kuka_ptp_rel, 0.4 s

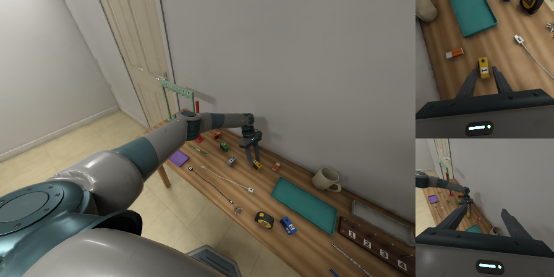R joints 64 53 4 142 -87 105 33, 468 -285 567, 74 45 -50, 56 -82 9, 101. L joints 71 10 -91 49 -71 71 -89, 680 -15 40, -25 -43 -87, -87 50 0, 47. Torso joints 788. Base. Head 25 45. Camera 130 32 715, 64 30 -71, 42 -91 0

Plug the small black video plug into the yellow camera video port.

R: PTP_REL {A1 -7.67, A2 -1.10, A3 -10.01, A4 1.48, A5 -9.28, A6 -6.99, A7 -4.38}
R: GRIP(46.7)
L: PTP_REL {A1 4.53, A2 9.59, A3 -1.47, A4 22.21, A5 -0.75, A6 -3.81, A7 15.53}
